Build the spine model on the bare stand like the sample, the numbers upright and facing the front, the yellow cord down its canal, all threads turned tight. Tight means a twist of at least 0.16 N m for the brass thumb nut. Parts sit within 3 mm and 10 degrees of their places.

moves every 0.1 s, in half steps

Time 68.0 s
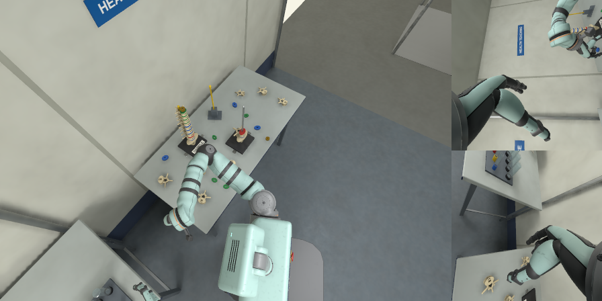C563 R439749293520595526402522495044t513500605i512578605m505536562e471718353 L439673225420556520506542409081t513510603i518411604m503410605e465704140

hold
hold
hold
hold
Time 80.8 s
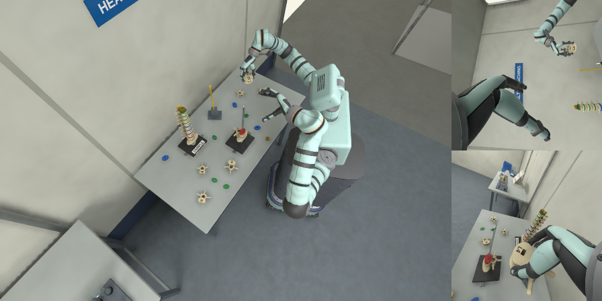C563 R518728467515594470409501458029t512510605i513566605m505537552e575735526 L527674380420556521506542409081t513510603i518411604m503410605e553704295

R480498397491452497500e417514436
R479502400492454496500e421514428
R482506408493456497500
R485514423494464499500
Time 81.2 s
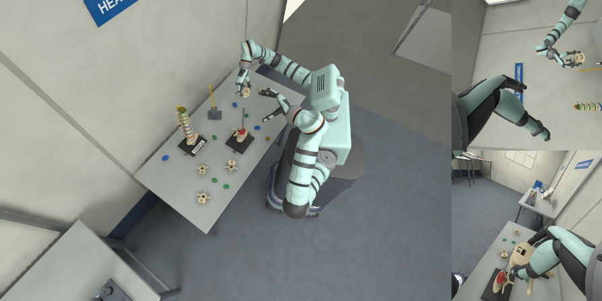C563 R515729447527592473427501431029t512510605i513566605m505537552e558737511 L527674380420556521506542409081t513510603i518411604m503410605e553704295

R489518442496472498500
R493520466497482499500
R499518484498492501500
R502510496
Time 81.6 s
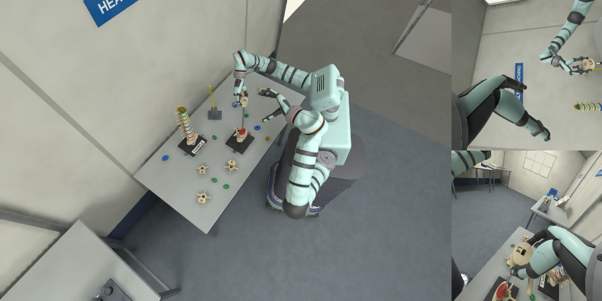C563 R512734436533591476442500419029t512510605i513566605m505537552e552740504 L527674380420556521506542409081t513510603i518411604m503410605e553704295

hold
hold
hold
hold
R502500503
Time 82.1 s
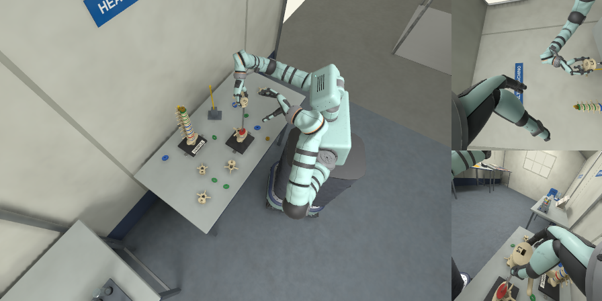C563 R512734436533591476442500419029t512510605i513566605m505537552e553740504 L527674380420556521506542409081t513510603i518411604m503410605e553704295

R503504505
R503506505
R502508503
R503508501
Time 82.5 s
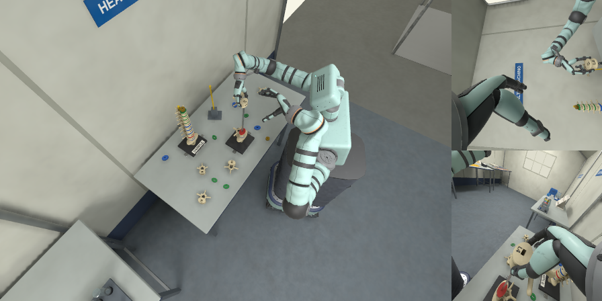C563 R512737437533591476442500419029t512510605i513566605m505537552e553742505 L527674380420556521505542409081t513510603i518411604m503410605e553704295

R503508501
R503508501
R503508501
R503508501
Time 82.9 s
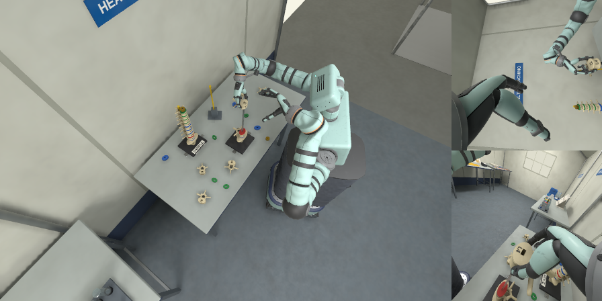C563 R512739437533591476442500419029t512510605i513566605m505537552e553744505 L527674380420556521505542409081t513510603i518411604m503410605e553704295

R503508501
R503508501
R503508501
R503508501
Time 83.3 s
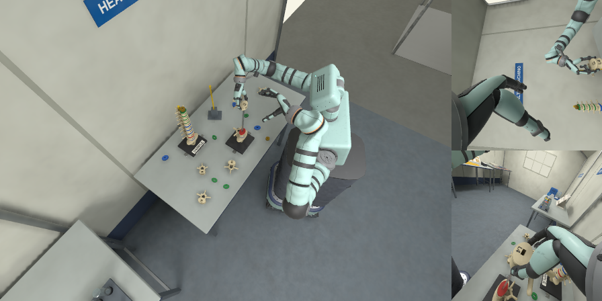C563 R512742437533591476442500419029t512510605i513566605m505537552e554746505 L527674380420556521505542409081t513510603i518411604m503410605e553704295

R503504501
hold
hold
R503522501e499528496
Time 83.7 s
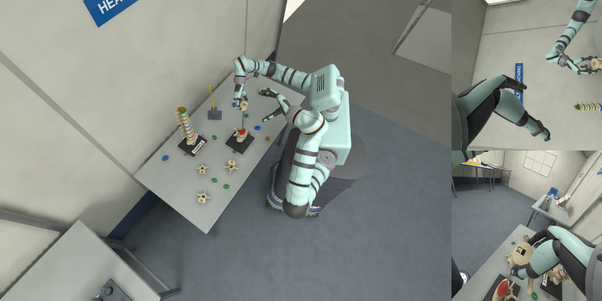C563 R512743437533591476442500419029t512510605i512566605m505537552e554746505 L527674380420556521505542409081t513510603i518411604m503410605e553704295

R503550501
R503572501500498500500
R503586501
R503594501
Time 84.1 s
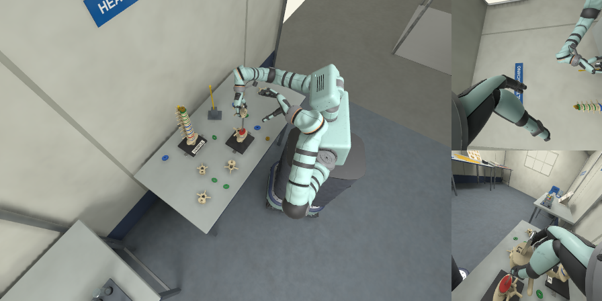C563 R512758437533591476442500418029t512510605i512566605m505537552e556758506 L527674380420556521505542409081t513510603i518411604m503410605e553704295

R503594501e524574493
R503594501e525574487
R503592501e526570489
R503594501e528566488
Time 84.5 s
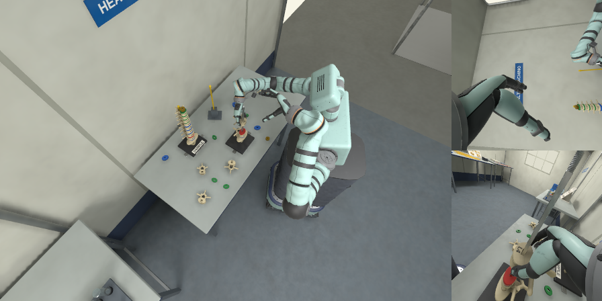C563 R512782437533591476442500418029t512510605i512566605m505537552e562774504 L527674380420556521505542409081t513510603i518411604m503410605e553704295

R503592501
R503576501
R503558501
R503538501
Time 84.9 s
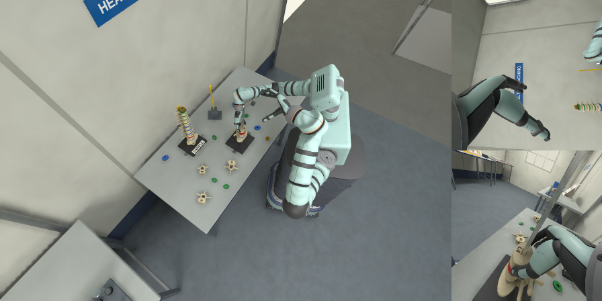C563 R512798437533591476442500418029t512510605i512566605m505537552e567785502 L527674380420556521505542409081t513510603i518411604m503410605e553704295

R503522501
R503508501
R503500501
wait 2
Rt501509499i501491499
Rt501500500i500499500
Rt500499500i500501500
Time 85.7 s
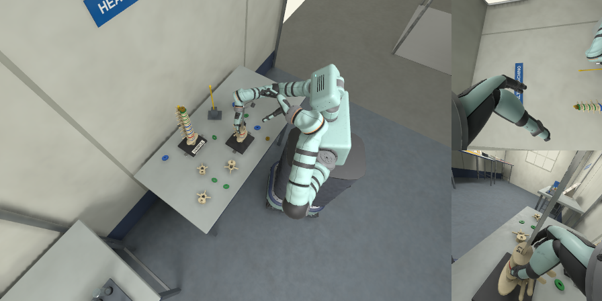C563 R512800437533591476442500418031t512508604i512568605m505537552e568786501 L527674380420556521506542409081t513510603i518411604m503410605e553704295

Rt500499500i500501500
Rt500498500i500502500
Rt500497500i500502500
Rt500492500i500509500m500499504
Rt500492500i500510500m500500505
Rm500500505
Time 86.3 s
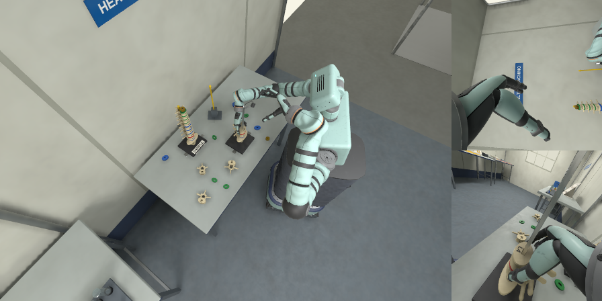C563 R512800437533591476442500418042t512502605i512576606m505537555e569786501 L527674380420556521505542409081t513510603i518411604m503410605e553704295

Rm500500505
Rm500500505
hold
R498488501
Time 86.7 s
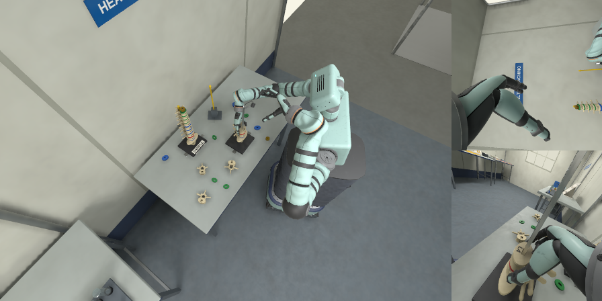C563 R512800437533591476442500418047t512499604i512579605m505537561e569786501 L527674380420556521505542409081t513510603i518411604m503410605e553704295

R495470503m500500501
R494454509497510499500
R496442512493524497500t500501500e500486514
R498446521491538497500
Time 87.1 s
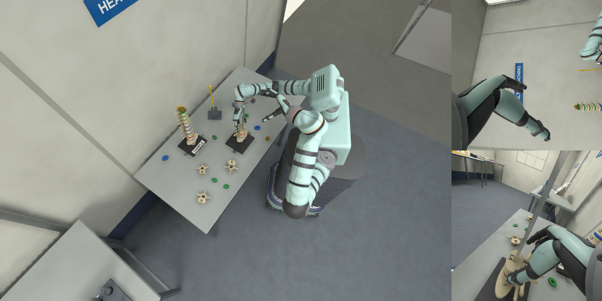C563 R510790438531590469433498426046t512499604i512579605m505537562e567783504 L527674380420556521505542409081t513510603i518411604m503410605e553704295

R501464536491550497500
R504484551492556498500
R506498561494558499500e559520537
R505510567497558499500e563524532
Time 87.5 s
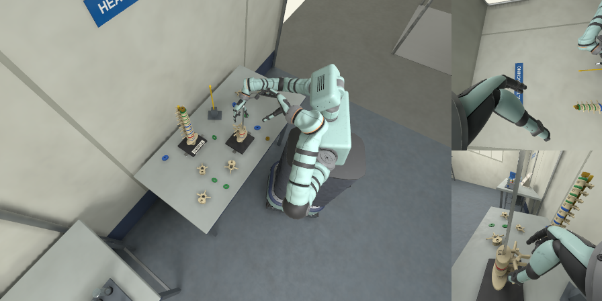C563 R510787448518588456410496456046t512500604i512579605m505537562e578785512 L527674380420556521505542409081t513510603i518411604m503410605e553704295

R505520570497558499500e564524526
R504526575500558500500e566524522
R503532578500558500500e563524514
R504536580502558499500e562524508
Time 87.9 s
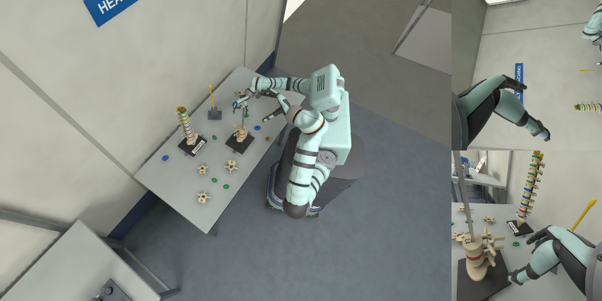C563 R510794466494587451400496505046t512500604i512579605m505537562e592790518 L527674380420556521505542409081t513510603i518411604m503410605e553704295

R504542583502558499500e556526500
R503546585503560498500e550528495
R502550587503560498500e543528488
R501554589503558498500e534528482
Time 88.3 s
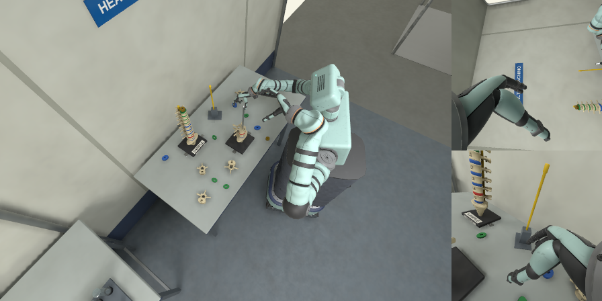C563 R509803483477588458410497543046t512500604i512579605m505537562e604796517 L527674380420556521505542409081t513510603i518411604m503410605e553704295

R499558590504558495500
R499560590504558495500
R498562589504556495500
R497560580503550493500
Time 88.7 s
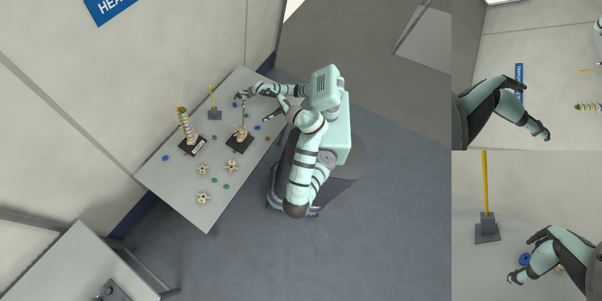C563 R508818506464589473439499579046t512500604i512579605m505537562e609802512 L527674380420556521505542409081t513510603i518411604m503410605e553704295

R497554566501542494500
R496542547502530496500
R495532528503518498500
R497520514502510499500
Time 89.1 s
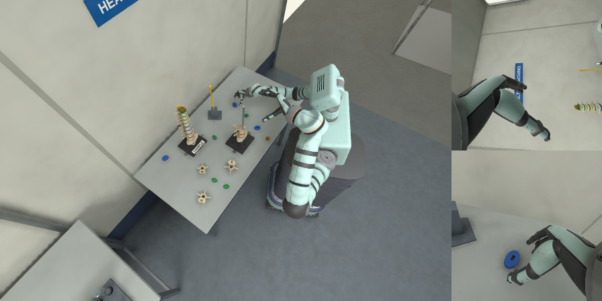C563 R507827516462590481456500590046t512500604i512579605m505537562e608804508 L527674380420556521505542409081t513510603i518411604m503410605e553704295

hold
hold
hold
R493514497500504500500t500505500i500496500
R485530496499508498500
